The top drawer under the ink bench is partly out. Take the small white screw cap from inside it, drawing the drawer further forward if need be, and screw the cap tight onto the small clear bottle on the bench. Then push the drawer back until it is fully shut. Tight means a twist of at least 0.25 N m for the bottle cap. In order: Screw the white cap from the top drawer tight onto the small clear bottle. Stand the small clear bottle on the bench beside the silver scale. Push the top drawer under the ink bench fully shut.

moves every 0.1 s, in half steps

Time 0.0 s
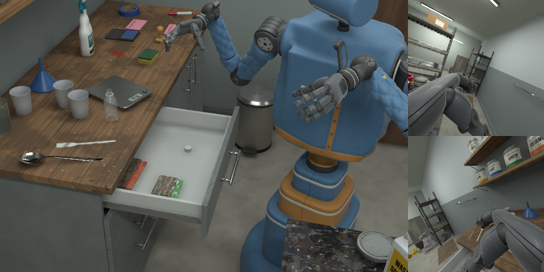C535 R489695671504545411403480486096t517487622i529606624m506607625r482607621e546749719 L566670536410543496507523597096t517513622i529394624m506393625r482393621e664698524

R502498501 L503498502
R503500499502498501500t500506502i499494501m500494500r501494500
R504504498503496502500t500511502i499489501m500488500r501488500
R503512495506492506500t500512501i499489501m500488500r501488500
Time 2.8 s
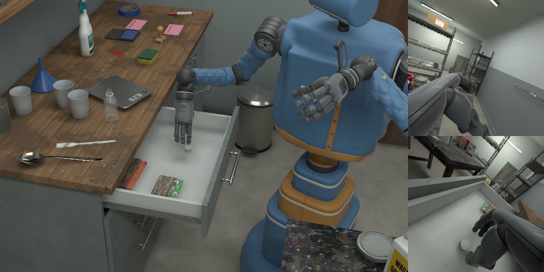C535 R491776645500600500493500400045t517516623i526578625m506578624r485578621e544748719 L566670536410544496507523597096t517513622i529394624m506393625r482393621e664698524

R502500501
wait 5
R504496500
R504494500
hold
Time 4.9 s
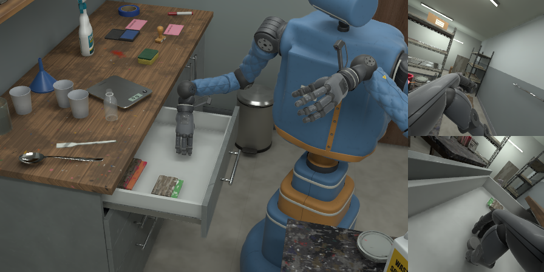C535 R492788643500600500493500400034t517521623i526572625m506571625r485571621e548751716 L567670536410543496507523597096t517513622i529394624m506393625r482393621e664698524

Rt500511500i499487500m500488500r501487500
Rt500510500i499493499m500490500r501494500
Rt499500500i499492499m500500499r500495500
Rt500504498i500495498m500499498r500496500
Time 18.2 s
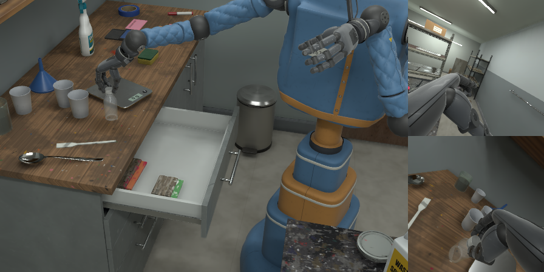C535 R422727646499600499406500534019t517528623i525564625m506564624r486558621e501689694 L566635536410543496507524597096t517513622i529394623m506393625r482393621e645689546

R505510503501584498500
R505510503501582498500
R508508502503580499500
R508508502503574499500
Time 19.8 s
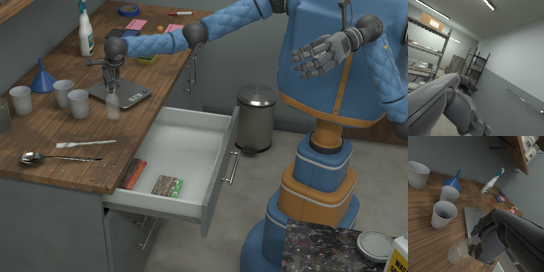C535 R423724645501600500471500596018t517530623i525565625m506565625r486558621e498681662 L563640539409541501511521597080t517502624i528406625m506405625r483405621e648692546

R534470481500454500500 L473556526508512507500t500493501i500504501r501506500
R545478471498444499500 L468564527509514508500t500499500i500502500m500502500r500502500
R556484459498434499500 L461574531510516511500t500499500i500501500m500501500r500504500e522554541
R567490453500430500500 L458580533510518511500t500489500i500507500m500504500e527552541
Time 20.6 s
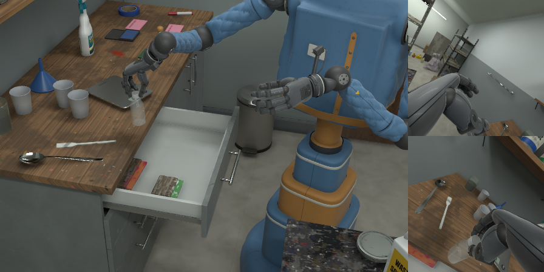C535 R450719625500600501402500521018t517530623i525565625m506565625r486558621e504695688 L542676555408526531534509594064t517493624i527414625m506412625r484412621e658712562

R572496447498424499500 L454584536512520512500
R571494446498424499500 L454584536512520512500t500501500
R571494446498426499500 L454584536511518509500
R572496447498426499500 L454584536511518509500
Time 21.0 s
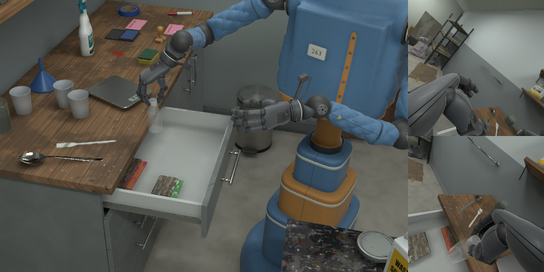C535 R466719614500600501407501464018t517530623i525565625m506565625r486558621e505695695 L531695563413515546547504588067t517495624i527412625m506412625r484412621e658717569

R572496447497426498500 L454582536510518511500
R572496447497426498500 L457582535510516511500
R572494445498424499500 L459580531511516509500
R572494445498424499500 L462578529508514507500
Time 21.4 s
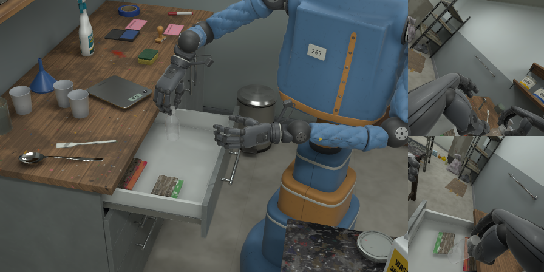C535 R482719602501600501441501419018t517530623i525565625m506565625r486558621e505694696 L521714571419505558558501581066t517495624i527412625m506412625r484412621e652716570

R571494446498426499500 L467574525506510506500
R571494446497426498500 L474570522505506503500
R571494446497426498500 L477564519503504502500
R566494450498426499500 L484556516502504501500
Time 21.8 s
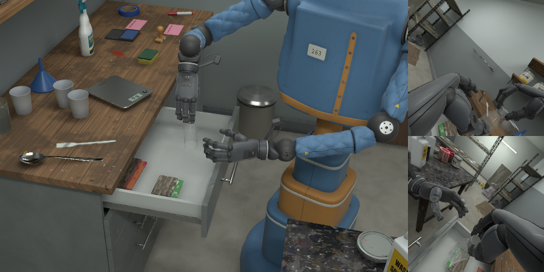C535 R497719591501600501495501400018t517530623i525565625m506565625r486558621e503694689 L514730576422500562562500578066t517495624i527412625m506412625r484412621e642712571

R556494459498426499500t504525490i499483494m500489495 L488544512
R545494466498426499500 L492532509500502500500
R533496475498426499500 L496518507
R526496483497426501500t503525491 L498506503
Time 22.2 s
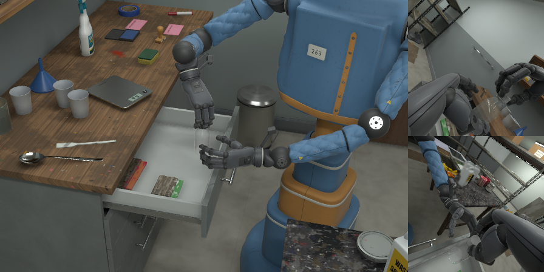C535 R505719585501600501543500410018t517530623i525564625m506564625r486558621e502693677 L512736578423500563563500577066t517495624i527412625m506412625r484412621e635710574

R522496485497426501500
R522496485500426500500
R522496485500426500500 L504498500
R522496485499426502500
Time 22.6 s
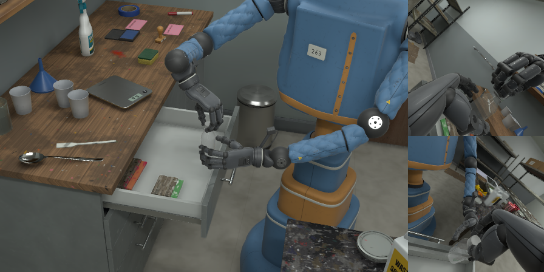C535 R510719581501600501585499448018t517530623i525564625m506564624r486558621e503690662 L512737578423500563563500577066t517495624i527412625m506412625r484412621e635710574

R522496485499428502500
R522496485498432499500 Lt500495500i500504500m500505500r500505500
R525496485498442499500e510464436
R529496482499454502500e504460449 Lt500495500m500505500r500505500
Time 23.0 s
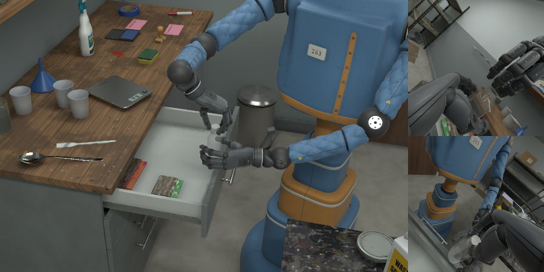C535 R515718577502600500600498501018t517529623i525564625m506564624r486558621e505684647 L512737578423500563563500577059t517491624i527415625m506416625r484416621e635710574

R527496481499468502500e506466457 Lt500496500i500504500m500505500r500505500
R530498480500480500500e508474463 Lt500496500i500504500m500505500r500505500
R527496481500486500500e509478468 Lt500496500i500504500m500505500r500505500
R522498485499490502500 Lt500496500i500505500m500505500r500505500
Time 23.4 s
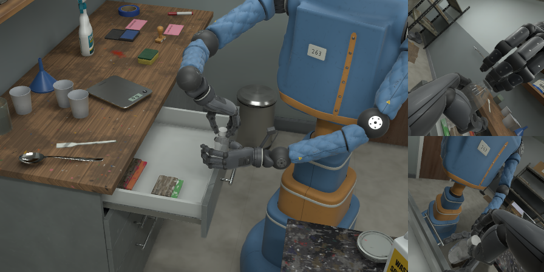C535 R520718573501600500599499517018t517529623i525564625m506564624r486558621e506678639 L512737578423500563563500577049t517486624i527419625m506421625r485422621e635710574

R515496490499494502500 Lt500496500i500505500m500505500r500505500
R510496494 Lt500496500i500505500m500505500r500505500
Lt500496500i499506500m500505500r500505500
R503498502500500500500 Lt500496500i499506500m500505500r500505500
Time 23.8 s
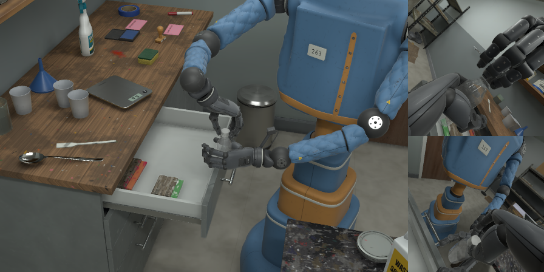C535 R522718572501600500598499519018t517529623i525564625m506564624r486558621e508677637 L512737578423500563563500577038t517482624i526426625m506428625r485428621e635710574

Lt500496500i499506500m500505500r500505500
Lt500496500i499506500m500505500r500505500
Lt500496500i499506500m500505500r500505500
Lt500495500i499506500m500505500r500505500
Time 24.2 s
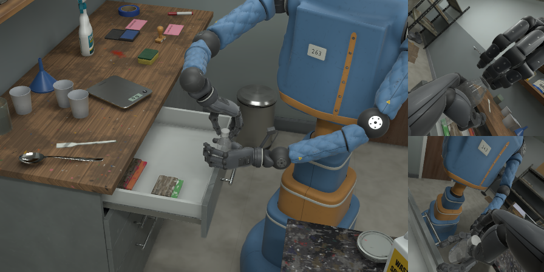C535 R522718572501600500598499519018t517529623i525564625m506564624r486558621e508677637 L512737578423500563563500577027t517477624i525434625m506434625r486434621e635710574

Lt500495500i499507500m500505500r500505500
Lt500498500i499507500m500505500r500505500
Lt500501500i500501500m500505500r500505500
Lm500505500r500505500
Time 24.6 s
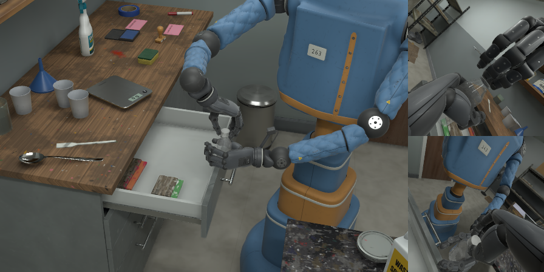C535 R522718572501600500598499519018t517529623i525564625m506564624r486558621e508677637 L512737578423500563563500577020t517475624i525439625m506439625r486439621e635710574

Li500499499m500505500r500505500
Lm500505500r500505500
Lm500506500r500506500
Lt500494499i500502499m500501499r500501500
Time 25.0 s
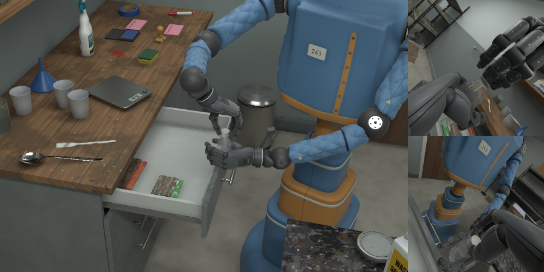C535 R522718572501600500598499519018t517529623i525564625m506564624r486558621e508677637 L512737578423500563563500577018t517476624i525438624m506445625r487445621e635710574

Lt501483496i499508498m500502498r500503499
Lt502474492i499513496m500504497r500503499
L506494501t502474491i499513495m500506497r500505498
R503498502 Lt502482494i499511496m500506498r500506497
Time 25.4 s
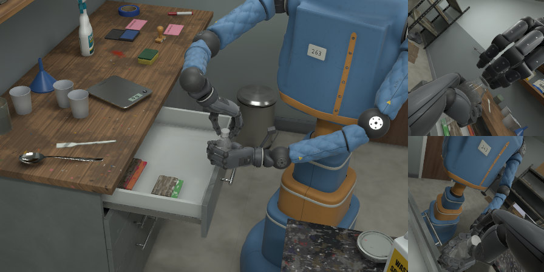C535 R522718572501600500598499519018t517529623i525564625m506564624r486558621e508677637 L512737578423500563563500577000t518461619i524447622m506450622r487447621e635711574

L504494500t501487496r501506497
hold
Lt501486495r500502500
Rt504527489i499483494
R502498501500510500500t505534485i498479492m500487494
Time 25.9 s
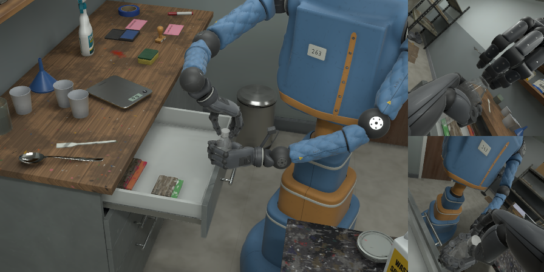C535 R522718572501600500598499518018t517530623i525564625m506564624r486558621e508677637 L513736578423500563563500577000t518461620i524448622m506452622r487450620e636711574

R502500501500524500500t505535484i498478491m500486494
R502500501500542500500 Lr500503499
R502500501502558501500
R502500501502574501500
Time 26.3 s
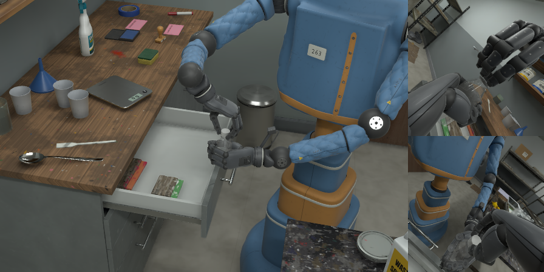C535 R522718571501600501598499482018t516530623i525564625m506565624r486558621e505681644 L512736578423500563563500577000t518461620i524448622m506452622r487450620e635710574

R500500500500588500500
R500500500500594500500
R500500500501596503500e480510574
R500500500501596503500
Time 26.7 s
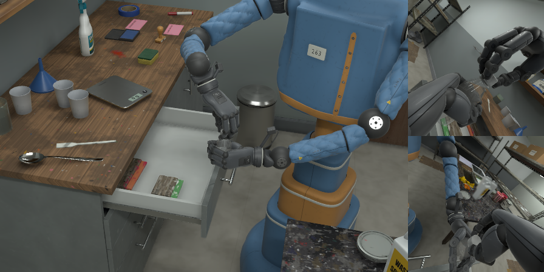C535 R522719571501600501563500422018t516530623i525564625m506565624r486558621e500685661 L512736578423500564564499577000t518461620i524448622m506452622r487451619e635710574

R500500500500594500500e503526546
R498500499500588500500
R498500499502582501500e515528511
R497500501501572503500
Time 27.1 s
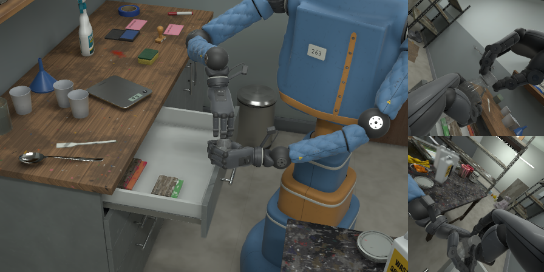C535 R522719571502600500504500400018t516530623i525564625m506564624r486558621e501690668 L512736578423500564564499577000t518461620i524448622m506452622r487451619e635710573

R497500501501562503500
R497500501502554501500
R497500501502546501500 Lt500487495i500507497r500503499
R497500501501538503500
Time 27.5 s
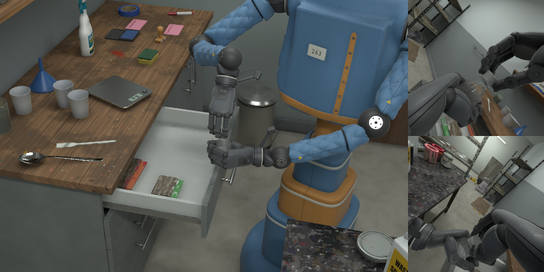C535 R522719571502600500467500406018t514530623i525563624m506565624r486558621e504694666 L512736578423500564564499577000t518461620i524448621m506452622r487452619e635710573

R499498502501530503500t509535484i498479492
R499498502502520501500
hold
hold
